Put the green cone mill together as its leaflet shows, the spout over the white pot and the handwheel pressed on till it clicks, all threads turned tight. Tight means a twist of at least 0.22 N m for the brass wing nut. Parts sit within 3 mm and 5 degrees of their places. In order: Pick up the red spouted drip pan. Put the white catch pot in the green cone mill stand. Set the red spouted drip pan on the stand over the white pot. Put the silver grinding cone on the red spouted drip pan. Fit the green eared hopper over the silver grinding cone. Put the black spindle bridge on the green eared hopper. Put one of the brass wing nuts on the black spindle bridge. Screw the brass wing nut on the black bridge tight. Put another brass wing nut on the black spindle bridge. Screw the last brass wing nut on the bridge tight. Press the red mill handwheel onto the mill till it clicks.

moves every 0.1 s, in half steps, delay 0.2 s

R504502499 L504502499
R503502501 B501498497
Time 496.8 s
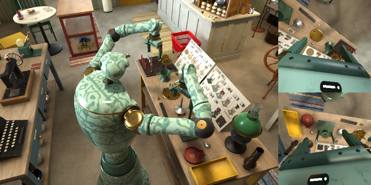C543 R554702440501600500440500580110e564671369 L519688542500600501441499581110e453652551

B504496490
B509494481
B514491473
B518489466
B521487460
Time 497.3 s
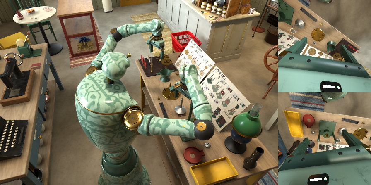C543 R558702435501600500444501583110e565671363 L527688539501600501445500583110e464652551

B523486455
B525485452
B526485451
B525485452
B524486454
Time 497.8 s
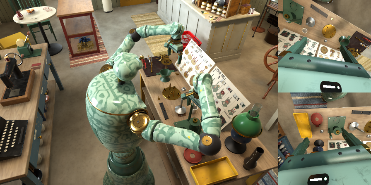C543 R572702417501600500458500591110e566672345 L559688524500600501459500591110e497652546

R503502498 B522487459
B518489465
B514491473
B510494481
B505497490
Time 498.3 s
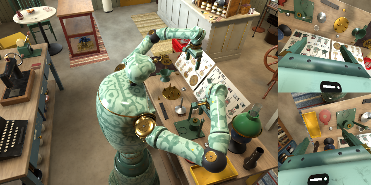C543 R580703401501600500471500596110e565672331 L581689508500600501472499596110e521652539

hold
hold
hold
hold
R494546494500522500460 L512548492500518500468
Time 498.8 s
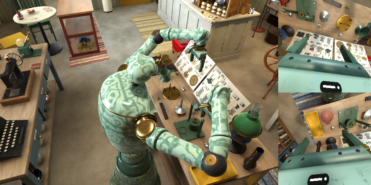C543 R581702398501600500473500596110e564672327 L585688505500600501474500597110e528652537

R482586495500544500460 L516592487500538500500
R479606497500554500460 L519614485501546502500
R482604498500554500463 L521612484500548500500
R478604495501554502500 L519612485500548500500
R478602495501556502500 L517612486500546500500
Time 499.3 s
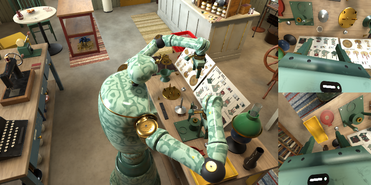C543 R577719397501600499503501600055e564680325 L587706503500600501500499600078e532662540

R478602495500556500500 L517612486500546500500
R479604497500554500500 L519612485500546500500e499594520
R479604497502554499500 L519612485500546500500
R479604497502554499500 L519614485500546500500
R478604495500554500500 L517614486500546500500
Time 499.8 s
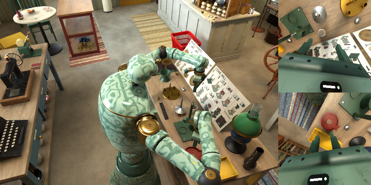C543 R571746397500600499550501586034e563693322 L591735499500600501542500591078e537684541

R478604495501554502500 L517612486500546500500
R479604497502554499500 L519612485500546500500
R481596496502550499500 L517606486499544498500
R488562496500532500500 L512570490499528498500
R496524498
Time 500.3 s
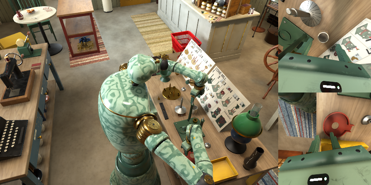C543 R564773396500600500585500552034e560707322 L595764496499600500575500566078e539706536

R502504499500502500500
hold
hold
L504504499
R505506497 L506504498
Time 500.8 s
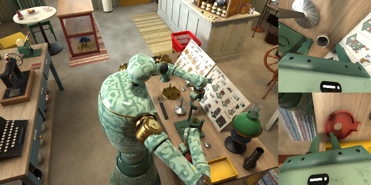C543 R563778396500600500590500543034e559711322 L596769495500600500581500559078e539712534

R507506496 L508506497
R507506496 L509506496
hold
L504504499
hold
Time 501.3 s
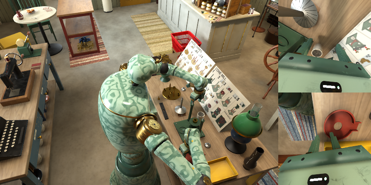C543 R563778396500600500590500544034e559711322 L596770495500600500580500559078e539712533

hold
L508486490501480502500
L513464480501450502500
L517450472500432500500
R503504498 L518448469500430500500
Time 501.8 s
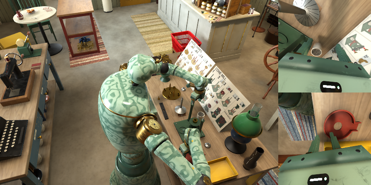C543 R563778396500600500590500543034e559711322 L597767494500600500574500567078e540711533

L520458465500430500500
L523472459500428500500
L524490453501428502500
L525506450501428502500
L523528459500428500500
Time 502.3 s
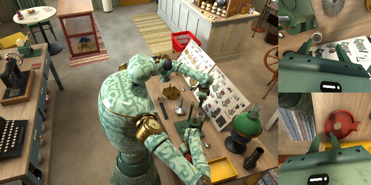C543 R563778396500600500590500544034e559711322 L601756485500600500518500598078e545701527

L517544472499430498500
L512558482500430500500
L510562486500430500500
L508548490500450500500
L507524496500478500500
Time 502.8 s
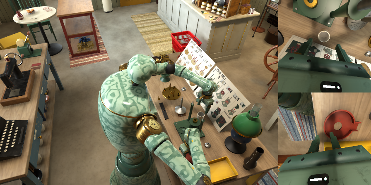C543 R563778396500600500590500544034e559711322 L604767477499600500449499586078e549703516

hold
hold
R503540498500496500500 L504532499
R502574499500492500500 L506560501501500497500
R502572499 L506570501
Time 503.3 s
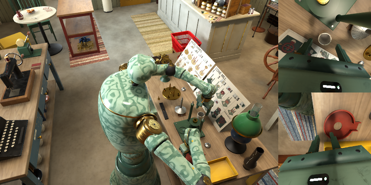C543 R563779396500600500590500544034e559711322 L604770476499600500441500580078e549704515

R502550499 L506560501
R502526499 L504548499
R502512499503498501466 L504538499
hold
R503504498500500500500 L506510498
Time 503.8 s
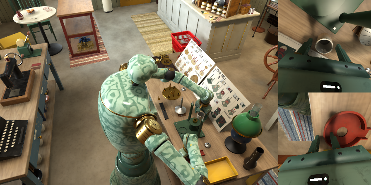C543 R563791396500600500588500547033e558717324 L604785477500600500441500580078e548713513

R503504498
L506506498500500500460
L506504498500500500460
L506504498500500500460
L506504498500500500490
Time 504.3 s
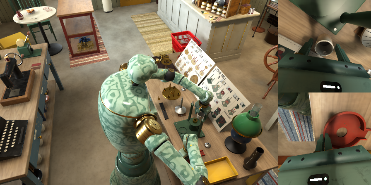C543 R563791396500600501588500547004e558717324 L604786477501600500441500580057e548713512

L506500498500500500490
L506474498500500500490
R503500498 L504444499
R503476498 L502416496
R508448502 L498402494
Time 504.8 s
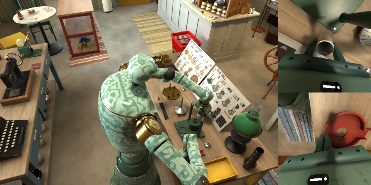C543 R563791396500600501588500547004e558717324 L604782477501600500441501580051e548712514

R525426512 L497392492
R541414523 L496392491499500503500
R553410530 L497392492
R557414529500502500500 L497392492
R561424513502512499500 L496390491
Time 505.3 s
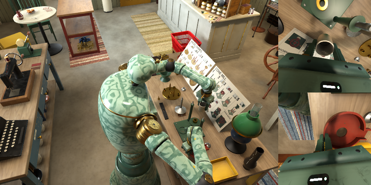C543 R568774399500600500588500547004e561711324 L602755476501600500441501580051e549697519

R560436489502526499500 L492392488
R559462459502548499500 L482396480
R551486436499566498500 L470404472
R521498426499574498500 L451424458
R489500428499574498500 L431448445
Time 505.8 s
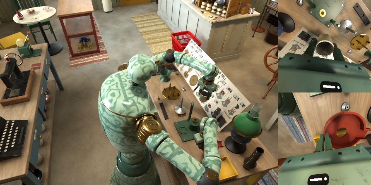C543 R584758395499600500599501516004e562703323 L597724472501600500441501580051e548675520

R453502435499574498500 L419474438
R435502445499570498500 L414492434
R454502466500544500500 L414512434
R484502487500516500500 L419532438
L437562451e501520516
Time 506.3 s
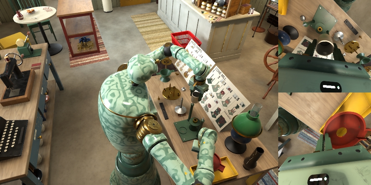C543 R574758380500600501590500457004e547699310 L575718458502600501440501580051e545665518

L457586464e509544518
L477604479e510560520
L492608488e508568523
L499612496
L503614498
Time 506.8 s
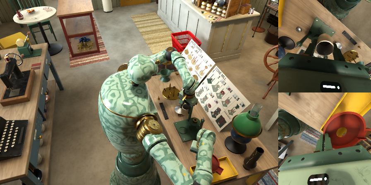C543 R574758380500600500590500456004e547699310 L565737450501600501441500580051e548673516

L504614499
L504614499
L503614498e490582518
L503606498e488578518
L504568499
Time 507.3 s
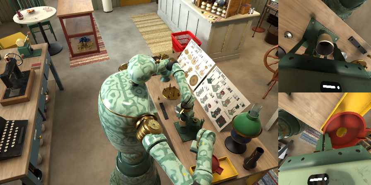C543 R574758380500600500590500456004e547699310 L565766450500600500441500580051e550693516

L504528499
hold
hold
hold
hold
